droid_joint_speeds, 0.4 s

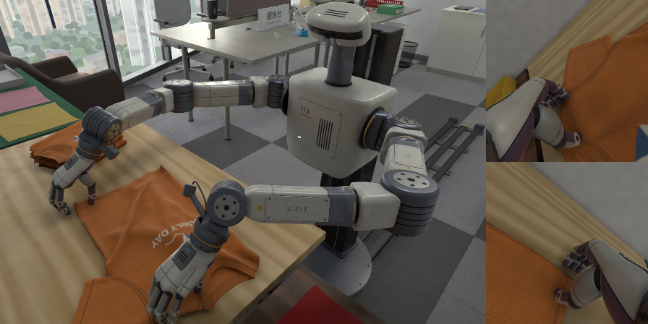R joints 93 30 -85 56 -111 63 -148, 778 -247 817, 3 0 -100, 100 -5 3, 43, tips 15 18 124, 21 76 125, 4 76 125, -12 77 122, -28 79 109. L joints 99 30 -95 72 72 -63 44, 730 162 816, 2 0 -100, -100 5 -2, 62, tips 15 -9 125, 21 -85 126, 4 -85 125, -12 -86 122, -27 -88 109. Torso joints 447. Base. Camera 897 537 1387, -55 -63 -55, -75 66 0

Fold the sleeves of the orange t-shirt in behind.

[0.00, 0.01, 0.00, 0.01, 0.00, 0.01, 0.01, 0.54, 0.000, 0.000, 0.000, 0.000, 0.000, 0.000, 0.000, 0.000, 0.000, 0.000, 0.000, 0.000, 0.000, 0.000, 0.000, 0.00, 0.00, 0.00, 0.00, 0.00, 0.00, 0.00, 0.66, 0.002, -0.049, -0.006, -0.001, 0.028, -0.003, 0.000, 0.021, -0.003, 0.000, 0.015, 0.000, 0.000, 0.015, 0.000, 0.000, 0.000, 0.000, 0.000]
